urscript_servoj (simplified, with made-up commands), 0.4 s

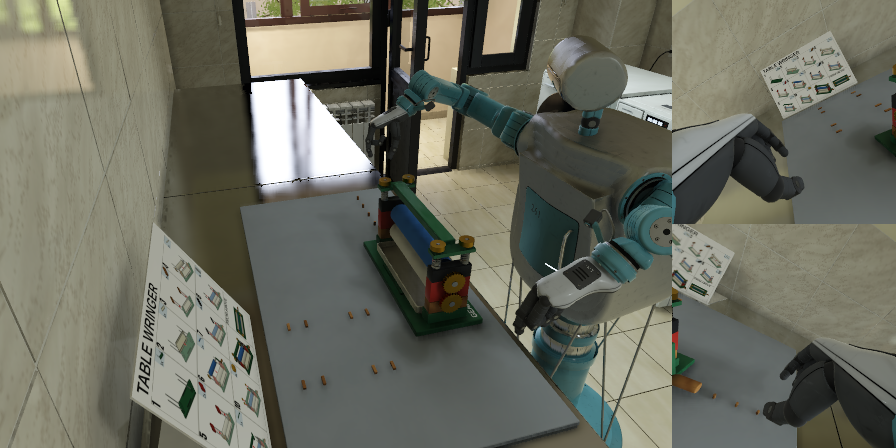R joints 123 96 -88 131 79 -70 54, 446 -372 184, 18 21 -96, 97 -20 13, 24, tips 15 19 124, 15 74 125, 6 43 74. L joints 146 95 -110 131 78 -72 54, 450 369 183, 18 -22 -96, -97 -21 -13, 22, tips 15 -21 124, 15 -73 125, 6 -43 74. Torso joints 236. Base. Camera 889 865 713, -21 -84 -50, -97 25 -2
right: servoj([2.1490, 1.6718, -1.5314, 2.2867, 1.3848, -1.2288, 0.9344])
right: rq_move(190)
right: set_thumb([0.015, 0.019, 0.124])
right: set_index([0.015, 0.074, 0.125])
right: set_middle([0.006, 0.043, 0.074])
left: servoj([2.5412, 1.6630, -1.9143, 2.2826, 1.3622, -1.2583, 0.9416])
left: rq_move(197)
left: set_thumb([0.015, -0.021, 0.124])
left: set_index([0.015, -0.073, 0.125])
left: set_middle([0.006, -0.043, 0.074])
set_torso([0.236])
set_base([0.000, 0.000, 0.0000])

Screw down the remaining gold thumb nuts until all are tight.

halt
